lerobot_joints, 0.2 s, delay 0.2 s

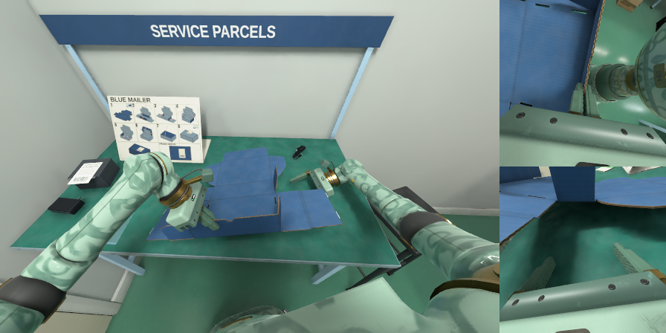R joints 30 41 -22 56 142 -101 107, 468 -315 24, 11 88 -46, 99 -12 -1, 110. L joints 48 22 -49 112 119 -120 8, 354 18 159, -27 -46 -84, -95 28 15, 2. Torso joints 349. Base. Head -15 46. Camera 140 -22 586, 67 -18 -72, -26 -96 0
{"right_j1.pos": 29.6, "right_j2.pos": 41.4, "right_j3.pos": -22.2, "right_j4.pos": 56.2, "right_j5.pos": 142.1, "right_j6.pos": -100.8, "right_j7.pos": 107.2, "right_grip.pos": 100, "left_j1.pos": 47.8, "left_j2.pos": 22.3, "left_j3.pos": -49.2, "left_j4.pos": 112.0, "left_j5.pos": 118.9, "left_j6.pos": -120.4, "left_j7.pos": 8.3, "left_grip.pos": 2, "t1.pos": 348.6, "forward.pos": 0.0, "left.pos": 0.0, "turn_left.pos": 0.0, "pan.pos": -15.4, "tilt.pos": 46.2}

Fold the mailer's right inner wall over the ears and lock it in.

{"right_j1.pos": 36.8, "right_j2.pos": 33.8, "right_j3.pos": -27.6, "right_j4.pos": 52.9, "right_j5.pos": 137.7, "right_j6.pos": -101.5, "right_j7.pos": 108.2, "right_grip.pos": 100, "left_j1.pos": 47.7, "left_j2.pos": 22.3, "left_j3.pos": -49.2, "left_j4.pos": 111.9, "left_j5.pos": 119.1, "left_j6.pos": -120.3, "left_j7.pos": 8.1, "left_grip.pos": 0, "t1.pos": 348.6, "forward.pos": 0.0, "left.pos": 0.1, "turn_left.pos": 0.0, "pan.pos": -15.4, "tilt.pos": 46.2}
